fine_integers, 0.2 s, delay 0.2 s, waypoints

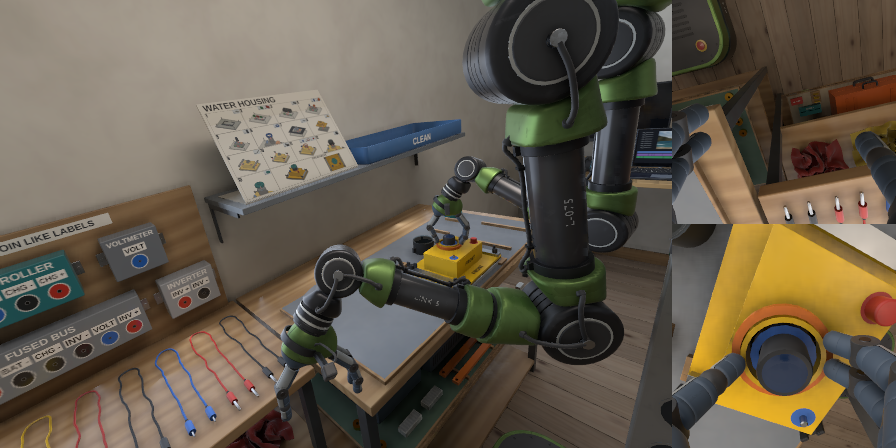R 442 -204 123, -1 -1 -100, -86 -51 2, 58, tips 0 -38 145, 12 37 147, -12 37 147. L 298 457 124, -1 1 -100, 33 94 1, 109, tips 0 64 146, 12 -63 147, -12 -63 147. Base. Camera -73 655 586, 74 -58 -35, -65 -74 -16
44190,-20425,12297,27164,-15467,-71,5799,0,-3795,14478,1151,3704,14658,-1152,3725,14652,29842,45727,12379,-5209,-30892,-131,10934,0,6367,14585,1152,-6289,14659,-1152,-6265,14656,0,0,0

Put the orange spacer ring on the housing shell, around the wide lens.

44089,-20483,12963,27027,-15589,-114,7801,0,-4909,14582,1151,4717,14656,-1152,4607,14665,29853,45626,12438,-5314,-30880,-167,10965,0,6396,14578,1151,-6283,14721,-1151,-6289,14703,-48,-32,-8
